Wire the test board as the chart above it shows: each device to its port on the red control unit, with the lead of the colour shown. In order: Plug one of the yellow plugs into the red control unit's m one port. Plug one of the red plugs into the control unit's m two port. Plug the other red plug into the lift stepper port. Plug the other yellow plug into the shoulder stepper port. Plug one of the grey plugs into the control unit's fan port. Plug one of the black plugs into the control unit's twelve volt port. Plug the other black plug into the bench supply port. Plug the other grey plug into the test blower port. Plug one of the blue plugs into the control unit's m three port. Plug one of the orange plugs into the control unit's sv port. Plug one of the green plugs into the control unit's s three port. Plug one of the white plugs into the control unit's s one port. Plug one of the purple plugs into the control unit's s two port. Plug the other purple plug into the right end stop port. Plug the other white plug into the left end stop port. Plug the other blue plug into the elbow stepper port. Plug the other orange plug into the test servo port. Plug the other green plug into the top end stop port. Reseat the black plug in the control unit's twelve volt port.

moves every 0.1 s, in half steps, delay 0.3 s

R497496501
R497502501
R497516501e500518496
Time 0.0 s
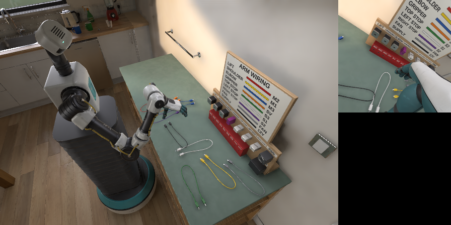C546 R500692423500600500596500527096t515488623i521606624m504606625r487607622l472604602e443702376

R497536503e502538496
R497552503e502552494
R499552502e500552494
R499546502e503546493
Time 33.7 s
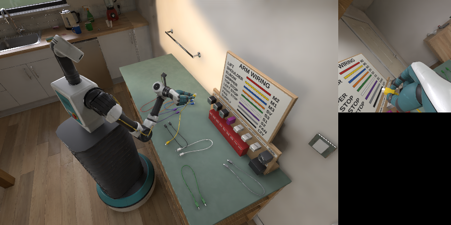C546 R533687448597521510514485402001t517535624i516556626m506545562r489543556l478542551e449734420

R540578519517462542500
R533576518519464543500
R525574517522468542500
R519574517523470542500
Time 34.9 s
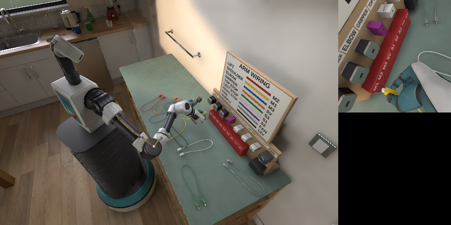C546 R547734459531552579550562440001t517535624i516556626m506545562r489543556l478542551e469697372

R492516508541506548500
R492510508540510545500
R496506509539514542500
R503508508534516538500
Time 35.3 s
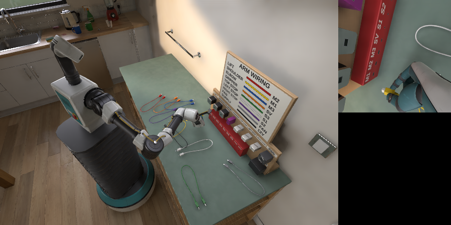C546 R545742461515532594520592466001t517535624i516556626m506545562r489543556l478542551e472689371

R513522510526514531500t502526489i505472486
R521538513516508520500t501518494i503479491
R522548516507504509500t501514495i503483493
R520546515t500513496i501484494
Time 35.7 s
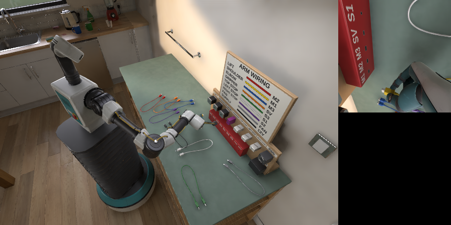C546 R545743463519513597494599487001t517535624i516556626m506545562r489543556l478542551e472694374

R513532510500500500500t502516494i499481491
R507516505t503515495i500483493
Rt504514495i503485494
R498498499t503515495
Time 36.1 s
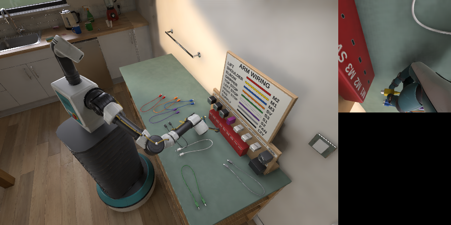C546 R550753465521509597487599493001t515534624i517556626m506545562r489543556l478542551e471707385

hold
hold
hold
hold
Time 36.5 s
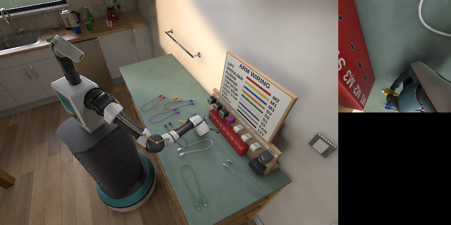C546 R551754465521509597487599493002t516533624i516556626m506545562r489543556l478542551e471708386

R500496500
hold
hold
hold
R505496504
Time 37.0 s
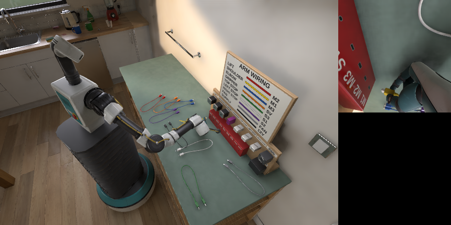C546 R551754465521510597487599493002t516533624i516556626m506545562r489543556l478542551e471708387

R514498508500500496500
R523500512500500494500
R529500514499498493500
R524500515
R515498511
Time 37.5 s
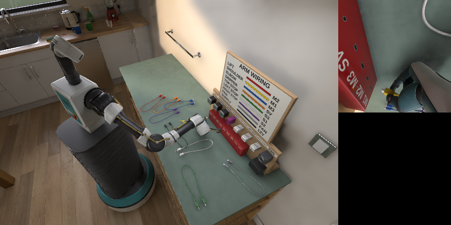C546 R554755467521509597489599493002t516533624i516556626m506545562r489543556l478542551e472709391

R508496506
R507494505
R503496503
R501496503
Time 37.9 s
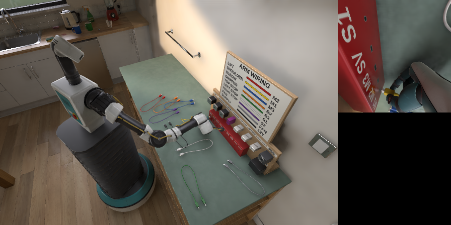C546 R559755469520509598491599492002t516533624i516556626m506545562r489543556l478542551e474710398

R502496501t503518494i503482493
Rt503521492i503480491
Rt504524491i504477489
Rt505526489i503473486
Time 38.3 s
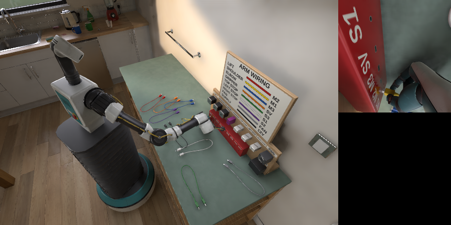C546 R560755469520509598491599492002t516533624i517556626m506545562r489543556l478542551e474710400

Rt505528488i502470484
Rt506530487i506470484
hold
hold
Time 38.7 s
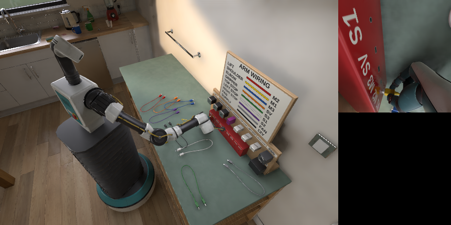C546 R560755469520509598491599492001t515534624i516556626m506545562r489543556l478542551e474710400

R501494503
R504492506
R507490509
R509490510
R511490511
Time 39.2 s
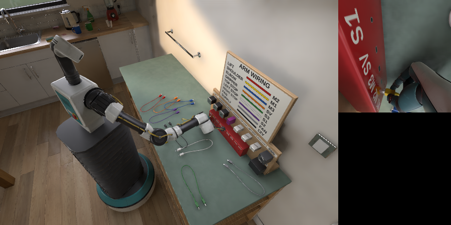C546 R560755469520509598491599492001t515534624i516556626m506545562r489543556l478542551e474710401

R510490513
R510488513
R509490510
Rt507529487
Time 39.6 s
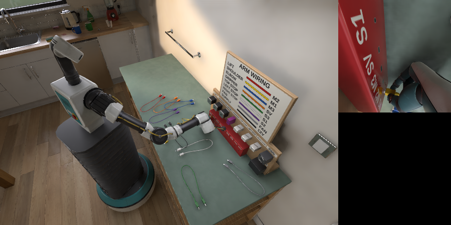C546 R561755469520510598491599492000t515535624i516556626m506545562r489543556l478542551e475709403

hold
hold
R501490507t504515495i503483494
R500490506t499500500i500499500
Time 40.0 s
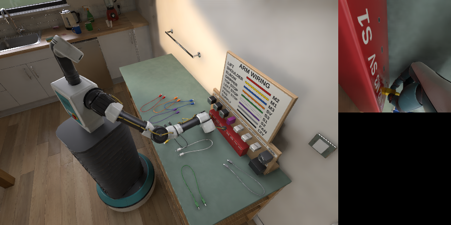C546 R562755470519510598490599492000t514536624i516557626m506545562r489543556l478542551e476709404

R498490506t500498500i500502500
R496490505t500495500i500503499
Rt501491500i500508499m500500502r500499502l500499501
R495494502501500498500t500493500i499507498m500499507r501496504l501497503
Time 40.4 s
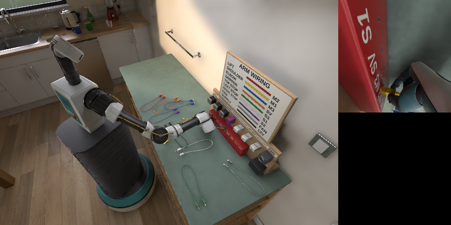C546 R562755470520510598491599492002t514535624i515560627m506545562r489543556l478542551e475709403

Ri499506499m500499505r500499505l501498505
Rt500499501i499501500m500498505r500499503
Ri500499501m500500505r500501505
Rm500500505l500501503
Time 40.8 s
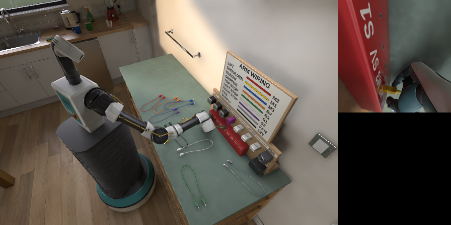C546 R561754471520509598492599492013t514527624i515567625m507544568r490540559l478539554e475709402

Rm500501504
R497494497t501499500i500501500r500500502l500500502
R496494494i500501500m500500502l500500501
R493492486l500500501
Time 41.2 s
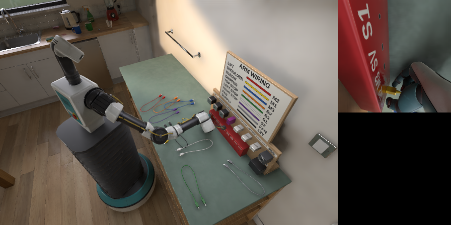C546 R561754471520509598492599493013t514527625i515567626m507543573r490541564l478540557e475709402

R490486476r500499501l501500501
R489470465
R483450463
R479432467499500497500l500499501
